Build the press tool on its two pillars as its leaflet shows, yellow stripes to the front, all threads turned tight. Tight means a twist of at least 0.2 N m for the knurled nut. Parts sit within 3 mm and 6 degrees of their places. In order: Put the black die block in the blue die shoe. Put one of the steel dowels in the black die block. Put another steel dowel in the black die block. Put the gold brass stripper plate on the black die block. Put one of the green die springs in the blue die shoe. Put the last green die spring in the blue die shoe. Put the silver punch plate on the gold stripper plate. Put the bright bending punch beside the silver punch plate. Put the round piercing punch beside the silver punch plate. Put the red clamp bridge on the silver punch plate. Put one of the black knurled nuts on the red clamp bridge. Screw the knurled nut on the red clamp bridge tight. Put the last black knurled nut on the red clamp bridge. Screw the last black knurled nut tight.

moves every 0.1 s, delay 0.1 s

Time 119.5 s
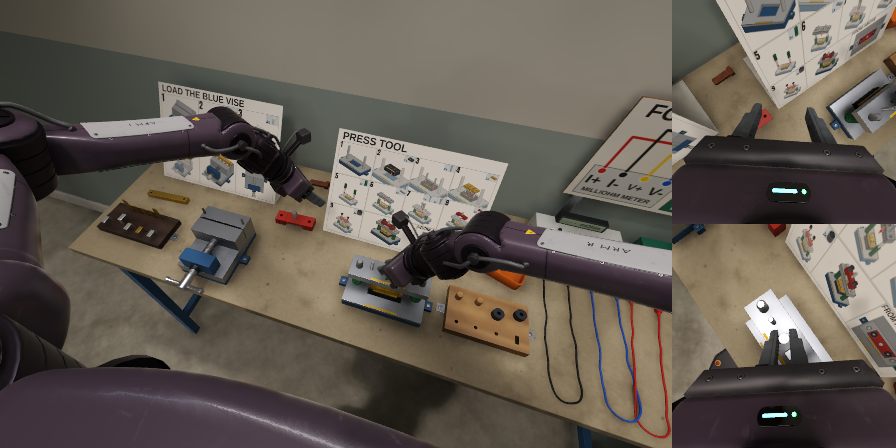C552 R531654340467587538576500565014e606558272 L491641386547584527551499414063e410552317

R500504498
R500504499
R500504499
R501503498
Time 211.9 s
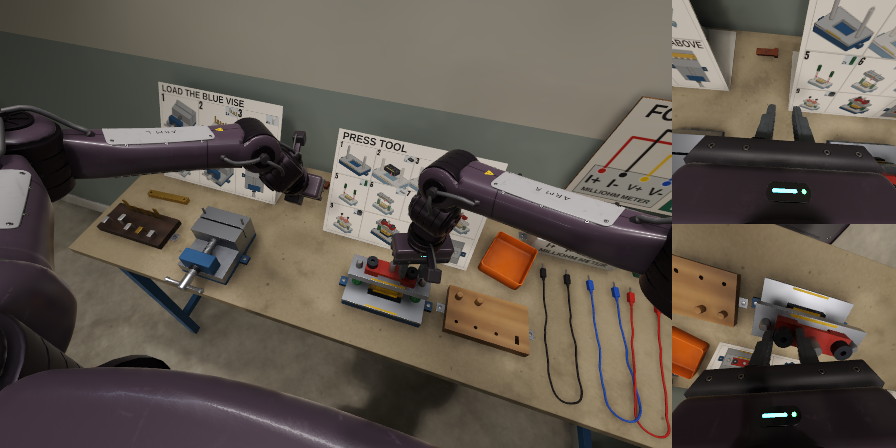C552 R545653335500600499401500488033e591558282 L488641387518584551594500467024e413553318

R502499498500448500500
R501499498500448501500e495486503
R500499499500447501500
R500499499501447500500
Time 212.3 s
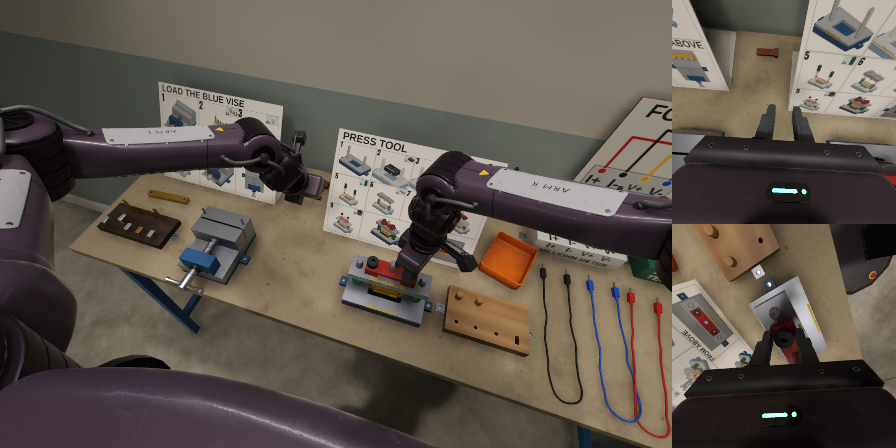C552 R546653335500600499441499419033e590552284 L488641387518584551594500467024e413554318

R501500498501448500500
R501500498500448500500
R500499499500447500500
R500499499500447500500
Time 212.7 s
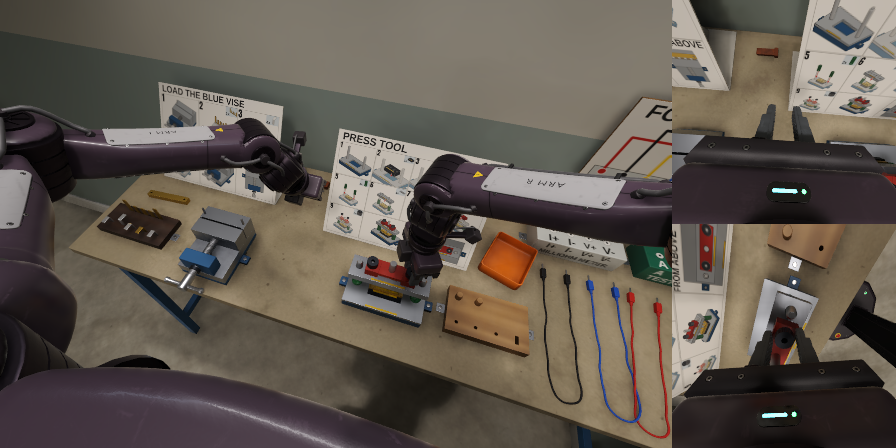C552 R546653335500600499518499402033e587546285 L488641387518584551594500467024e413554318

R501499498500448500500
R501499498500448501500
R501499499500447501500e494496502
R501500498500447500500e498503501
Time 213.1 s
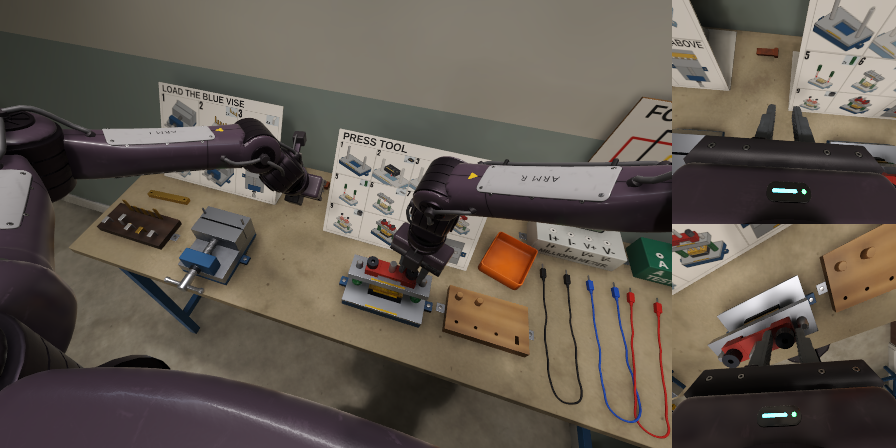C552 R546653335500600499584500446033e584540286 L488641387518584551594500467024e413554318

R501500498501448500500e500505500
R501499499500448500500e498501501
R501498499500447500500e498500501
R500499498500447501500e497503501
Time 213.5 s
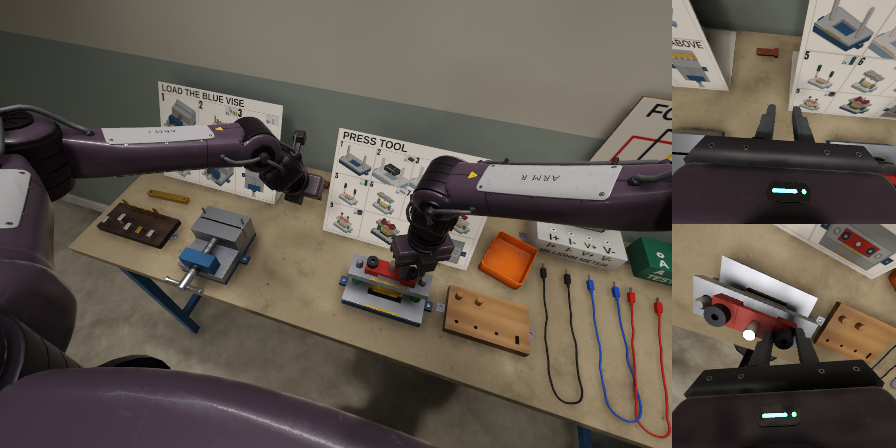C552 R546653335500600499597500524033e584540286 L488641387518584551594500467024e413554318

R500500498500448501500e498501501
R501500499500447500500e498500501
R501500498500447500500e498502501
R501499498500448500500e498502501
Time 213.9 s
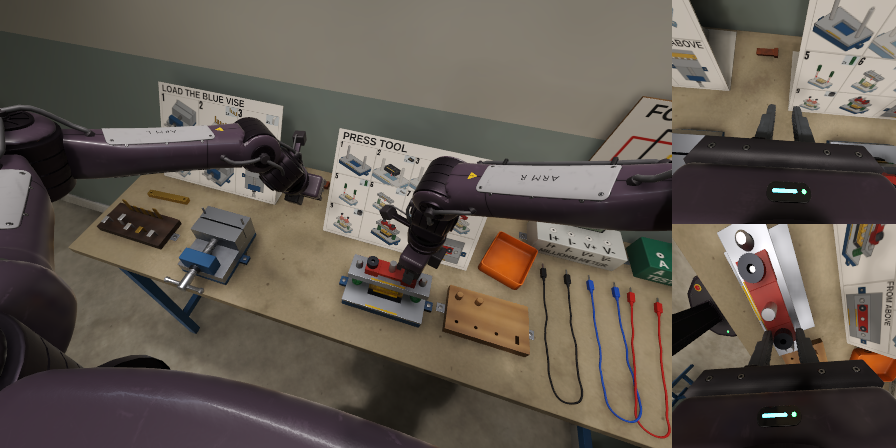C552 R546653335500600499549500587033e584539287 L488641387518584551594500467024e413553318

R501499499500448501500e498502501
R500500498500447501500e498502501
R500500498500447500500
R501499499500454500500
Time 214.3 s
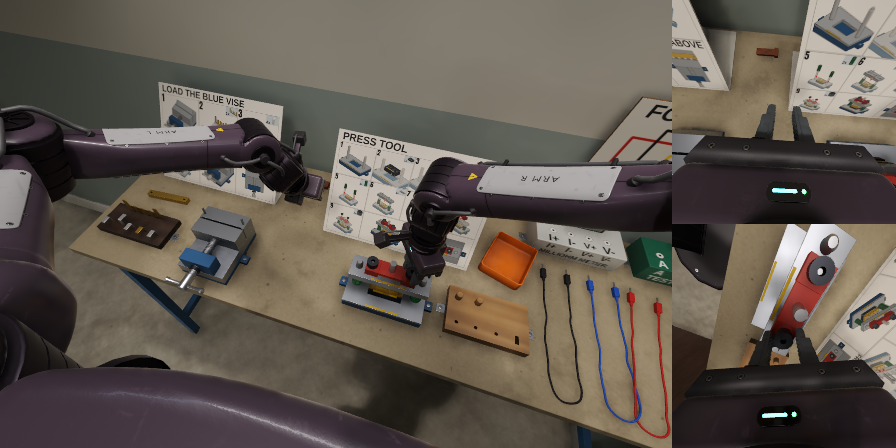C552 R546653335500600499470500595033e584540286 L488641387518584551594500467024e413553318

R500499499500474500500
hold
R501499498
R502499498
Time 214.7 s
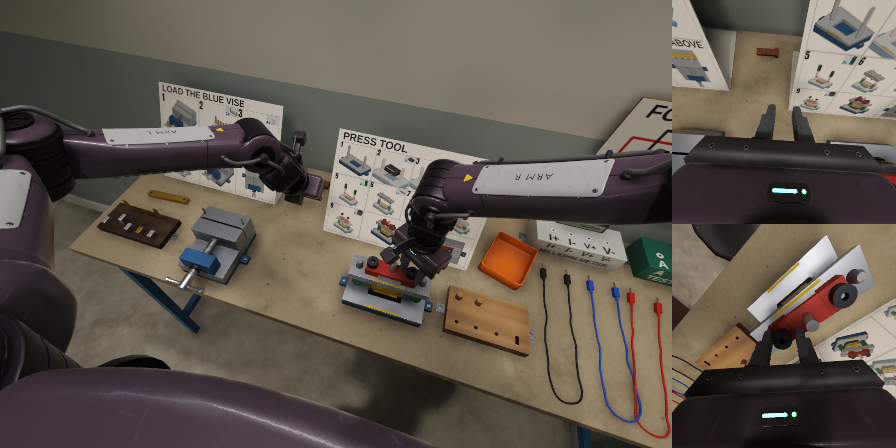C552 R546653335500600499440501580033e581536287 L488641387518584551594500467024e413554318

R501499498500500500467
hold
hold
hold
